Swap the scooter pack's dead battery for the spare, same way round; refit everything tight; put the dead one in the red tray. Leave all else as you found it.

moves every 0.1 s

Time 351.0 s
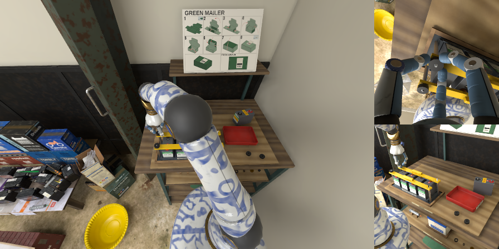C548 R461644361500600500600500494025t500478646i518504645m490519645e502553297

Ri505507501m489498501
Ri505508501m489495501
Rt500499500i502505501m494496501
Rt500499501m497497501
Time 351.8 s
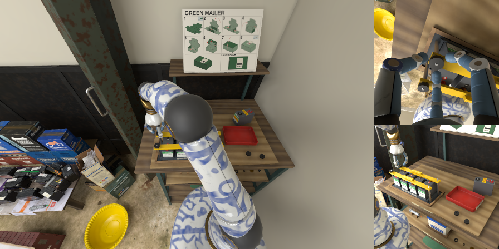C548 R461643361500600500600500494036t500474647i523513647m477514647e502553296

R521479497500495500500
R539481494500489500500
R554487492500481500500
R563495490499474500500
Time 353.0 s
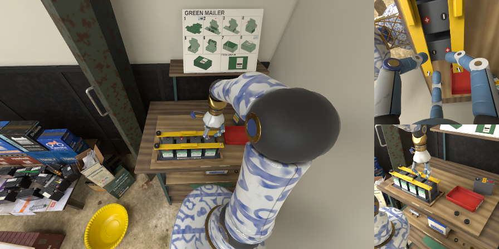C548 R532635352499600500556500583036t500474647i523513647m477513647e535538278

R568503490500469499500
R566507491499469499500
R564516491499470499500
R562525492500470500500
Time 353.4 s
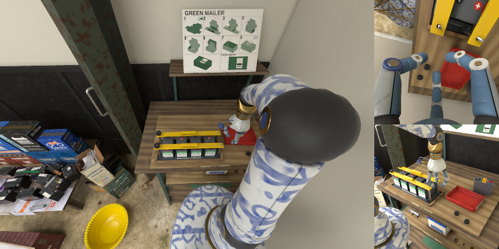C548 R556637349499600500520500598036t500474647i523513647m477513647e539538280

R560531492500469500500
R560533492500469499500
R561533492501470499500
R560532492501471499500
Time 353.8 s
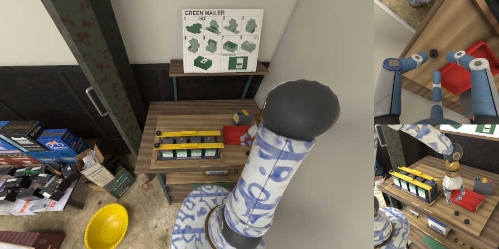C548 R585652346499600500470500596036t500474647i523513647m477513647e546542292

R554530493500478499500
R545528494500486499500
R529523496
R515516498501498499500
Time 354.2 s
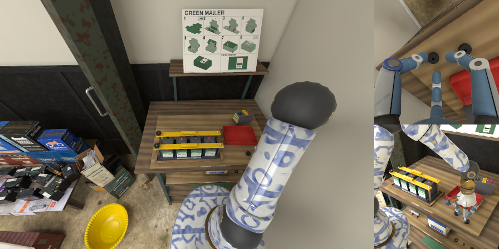C548 R603663343499600500450500586036t500474647i523513647m477513647e557548301

R505508500
hold
hold
hold
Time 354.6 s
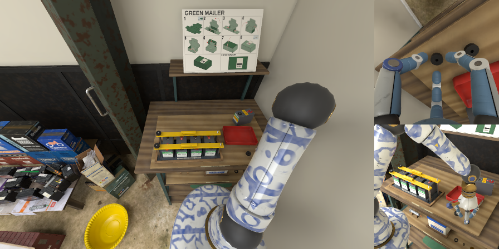C548 R604665343500600500449500586036t500474647i523513647m477513647e558549302

R501506504
R503513507
R503515505
R501513501
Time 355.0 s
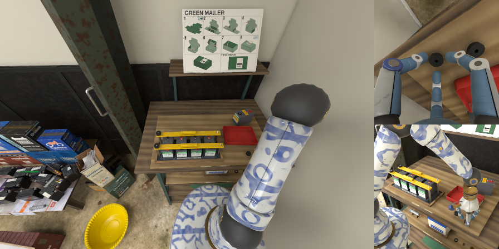C548 R605670345500600500449500586036t500474647i523513647m477513647e560552305

R500509499
R500506500
hold
hold
hold
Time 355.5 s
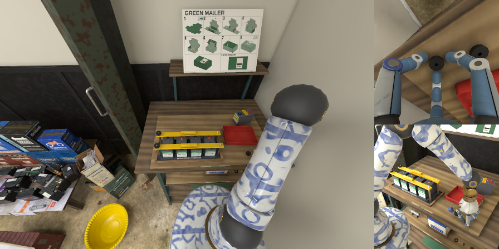C548 R605672345500600500449500586036t500474647i523513647m477513647e561553307

Rt500506500i495498500m504497500
hold
Rt500506500i495498500m505497500
Ri496497500m505497500
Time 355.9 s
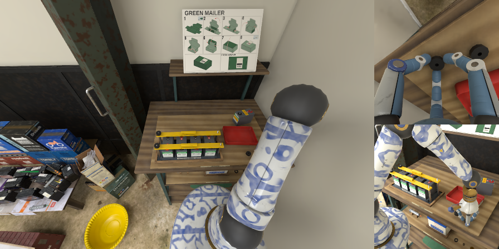C548 R605672345500600500449500586026t500480647i518511647m481511647e561553307

Rt500504498i496497498m505497498
Rt500509496i489494495m511494495
Rt500514494i483491491m516491491
Rt500514494i483490491m516490491
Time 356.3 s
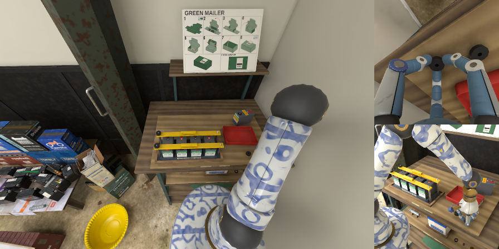C548 R605672345500600500449500586021t500482646i516510646m483510646e561553307

hold
R500499500t500509496i490492494m510493495
R499494500
R498487501
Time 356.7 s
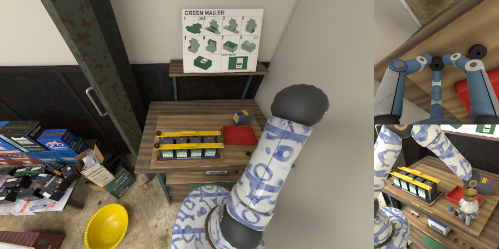C548 R605671345500600500449500586022t500482646i516510646m483510646e561553306

R490477503500491500500
R477469508500475500500
R464465512500460500500
R455467515500450500500t500511495i488491494m512492494
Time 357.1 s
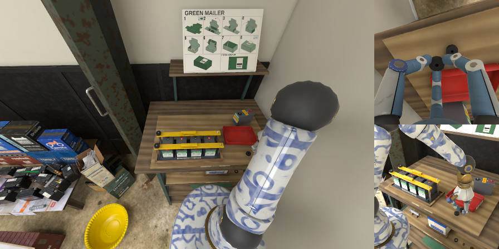C548 R594658348500600501419500559021t500482646i516510646m483510646e555547299

R450469517499444501500t500512494i486490492m514491492
R449471517499442501500t500513493i485489491m515490491
R449471518500442501500
R449471518500442501500
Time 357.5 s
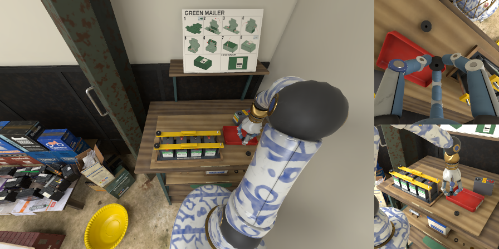C548 R575647355500600500401500489021t500482646i516510646m484510646e548542290

R448471517500443501500
R447473518500443501500
R449480517500448501500
R451490517500456501500
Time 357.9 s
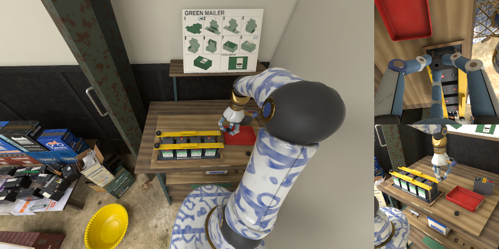C548 R550636362501600500446500416021t500482646i516509646m484510645e544540288

R461499513500470501500
R476505508500486501500
R489507504t500512495i487491493m511492494
R496506502t500509496i490492495m508493496
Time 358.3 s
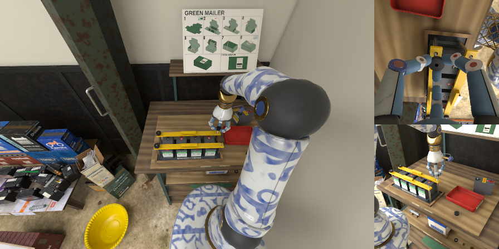C548 R541637365500600500464500407021t500482646i516510646m484510646e542541291

hold
Rt500510496
hold
hold
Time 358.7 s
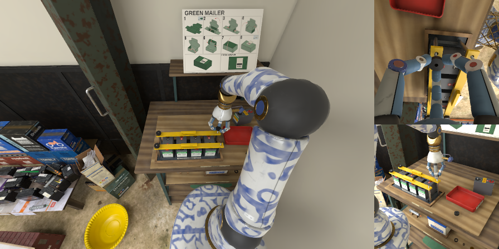C548 R540638365500600500464500407022t500481646i516509646m483509646e542541291

hold
R502503501
R504507501
R503508501
R501506501
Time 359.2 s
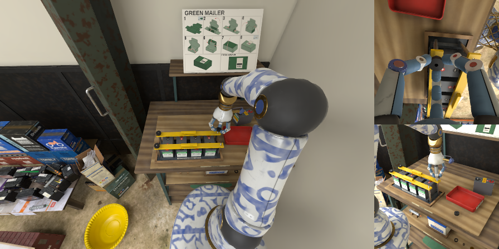C548 R541640365500600500463500407022t500481646i516509646m483509646e543542292

R500503501
R500502501
R500501500
R499501499t500511495i490491494m510493495
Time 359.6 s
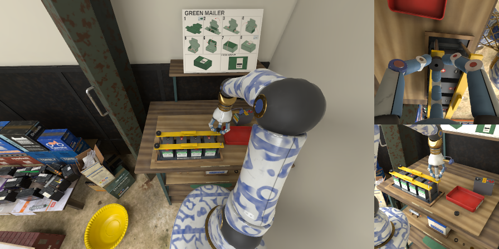C548 R541641366500600500464500407022t500481646i516509646m483509646e543542293

R500501499i491492494m509493495
R501500499
R501501500i491492495
R501502500
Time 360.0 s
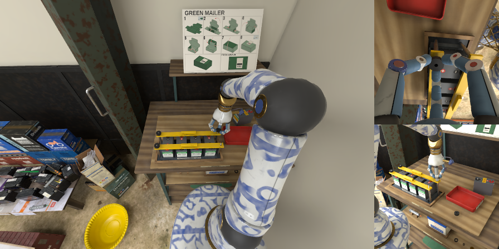C548 R541642366500600500464500407022t500481646i516509645m483509646e543542293

R500504500
R500505500500504500500
R500504500500524499500e494500503
R501501500500546499500e491500502
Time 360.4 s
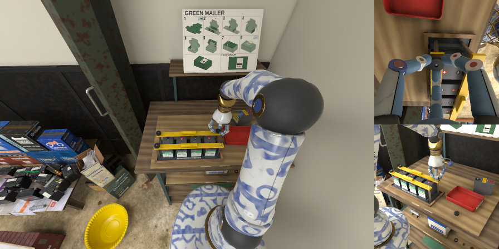C548 R541643366500600500458500409022t500482646i516509646m483509646e542542294

R501500500500558500500i490491494m510492494
R501500500500560500500t500512494i488490493m512491493
R501500500500560499500t500513494i486489492m513489493
R501500500500560499500t500514493i485489491m514489492
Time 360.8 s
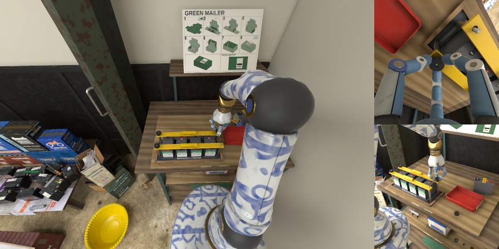C548 R541644366500600500405500468021t500482646i517509646m483510646e539542294

R501500500500560500500
R501500500500561500500
R501500500500561500500
R501500500500560500500
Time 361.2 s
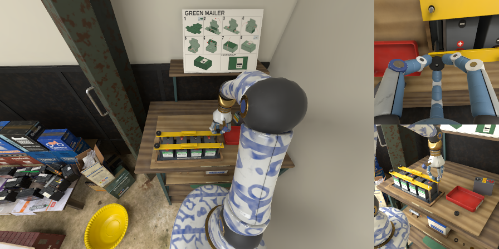C548 R541644366500600500415500553021t500482646i517509646m484510646e537542294

R501500500500560500500
R501500500500560499500
R501500500499560499500t500513494m512488493
R501500500500560500500
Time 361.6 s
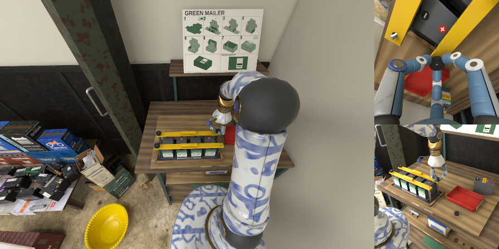C548 R541644366500600500496500600021t500482646i517509646m484510646e534543294

R501500500500560500500
R501500500500560499500
R501500500500560499500i483491491m511488493
R501500500500560499500e489501500
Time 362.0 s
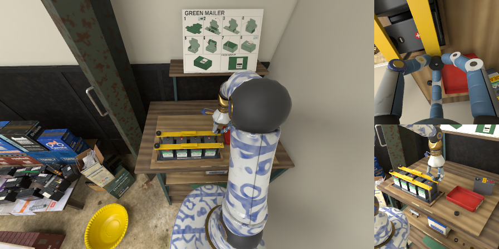C548 R541644366500600500573500568021t500481646i517508646m484509646e531543295

R501500500500560500500
R501500500500560500500
R501500499500560499500
R500500499500560499500t500515493i486491492
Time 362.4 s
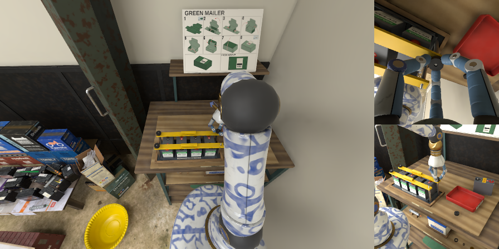C548 R542644366499600500600501498021t500481646i516508645m483508646e527544295

R500500500500560499500
R500500500500560499500
R500500500500560499500
R500500500500560499500e483505503
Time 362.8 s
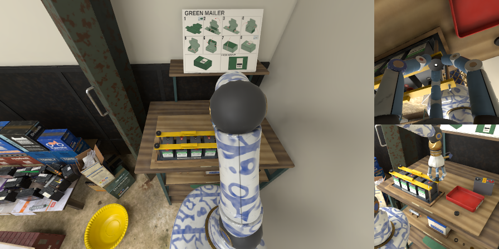C548 R541644366500600500563500422021t500481646i516509645m483508646e523545295

R501500500500560499500
R500500500500557499500
R501500500500536500500
R501500501500514500500
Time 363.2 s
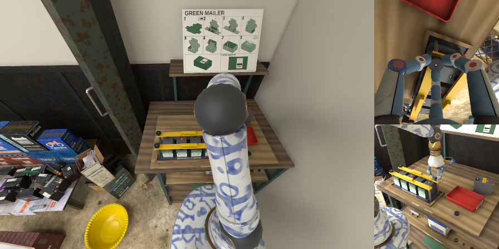C548 R541644366500600500487500401021t500481646i515509645m483508646e516547296

hold
Rt500515493i488489493m514489492
Rt500511495i491491495m511492494
R500500500500498500500t500504498i497497498m504497498
R500500500500493500500t500499500i500501500m499500500
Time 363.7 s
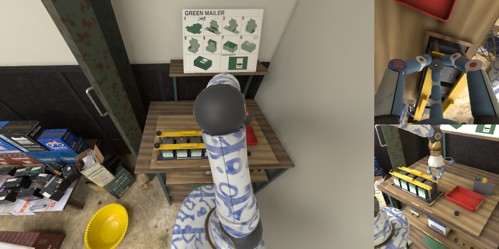C548 R541644366500600500482500402022t500481646i516510646m482509646e516547296

R501500500499474500500t500499500i501501500m499500500
R501500500499453500500t500498500i501500500m499501500
R500500500500442501500t500498500i502500500m499501500
R499500500500440501500t500496500i503501500m497502500
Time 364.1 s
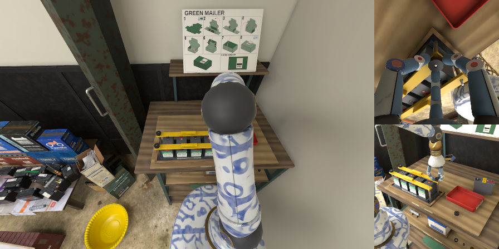C548 R542644366500600500537500407027t500478647i517511646m480509647e520545296

R500500500501440501500
R500500500501440501500i503501500m499502500
R500499499500440500500t500499500m500502500
R500499500500440500500t500499500i502501500
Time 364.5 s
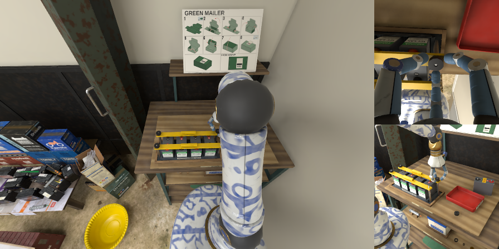C548 R541644366500600500591500459032t500475646i520512646m478511647e526544295

R500500501500440501500
R501500500500440501500i501501501
R501500500500440500500
R500500500500440500500
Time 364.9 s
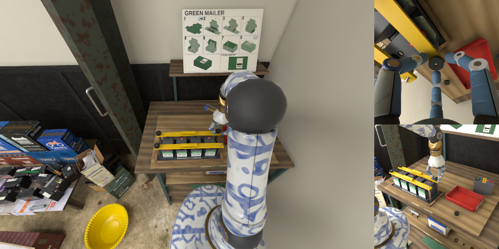C548 R542644366500600500590500543034t500475646i522513647m478512647e530543295

R500499500500441501500
R500499500499440501500
R500500500500440500500
R500500500500440500500
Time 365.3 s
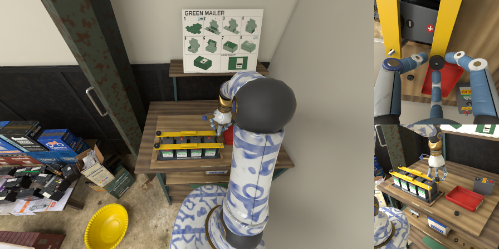C548 R542644366500600500515500599035t500475646i522513647m478512647e533543294

R500500499500440501500
R500500500499440501500
R500500500500440500500
R500500500500440500500
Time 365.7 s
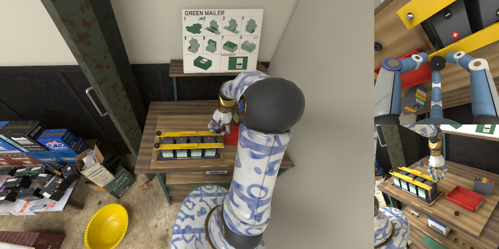C548 R542644366500600500442500582035t500475646i522513647m478512647e537543294

R500499500500440500500
R500500500500440501500
R500500500500440501500
R500500500500440500500
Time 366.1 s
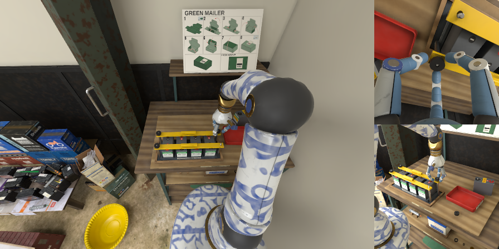C548 R541644366500600500400500497035t500475646i522513647m478512647e539542294

R500500500500440500500e502500500
R500500500500440500500
R500499500500440500500
R501499500500444500500
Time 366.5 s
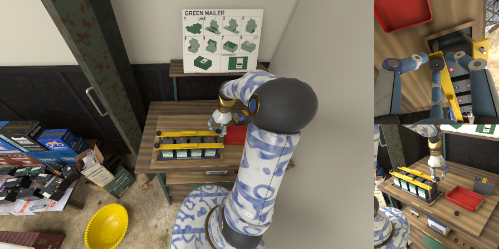C548 R542644366500600500438500422035t500475646i522513647m478512647e541543294

R500500499500465500500
R500500499500486500500
hold
hold
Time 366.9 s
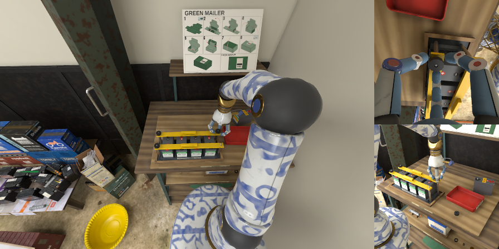C548 R542644366500600500466500406035t500475646i522513647m478512647e542542294

R500500501500502500500t500502500i497498500m503499500
R499500501500503500500t500505500i495497500m505498500
R499500500500504500500i495497500
R500500500500508500500t500505500i496497500m504497500
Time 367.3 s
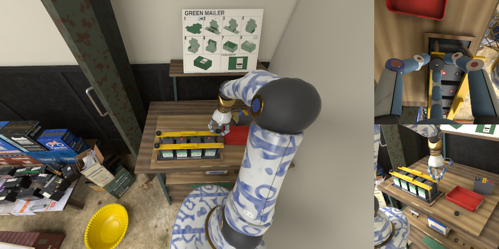C548 R541644366500600500462500407027t500479646i518511647m481511647e542543294

R500500500500527500500t500501500i497498499m503498499
R500500500500547500500t500504498i493495496m508495496
R500500500500557500500t500508496i487494493m512493493
R500499500500559500500t500510495i485494492m514491492
